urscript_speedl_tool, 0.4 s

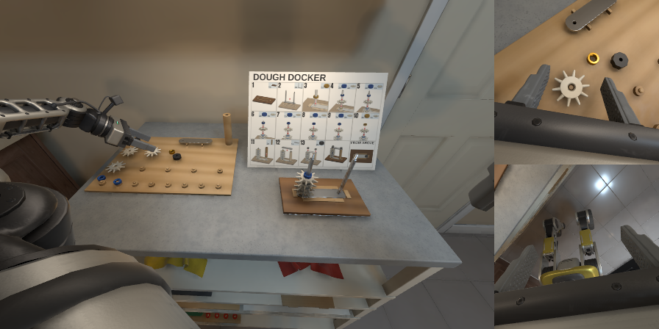R 260 124 73, 0 100 0, 82 0 -57, 110. L -339 353 538, 59 71 40, 56 0 -83, 68. Base. Head 35 40. Camera 412, 0 64 77, 100 0 0

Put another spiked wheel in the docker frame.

speedl(in_tool([0.000, 0.000, 0.000, 0.00, 0.00, 0.00]), a=5) # right
rq_move(0) # right
speedl(in_tool([-0.017, -0.002, 0.016, 0.00, 0.00, 0.00]), a=5) # left
rq_move(97) # left
set_base([0.000, 0.000, 0.000])
set_head([0.00, 0.00])
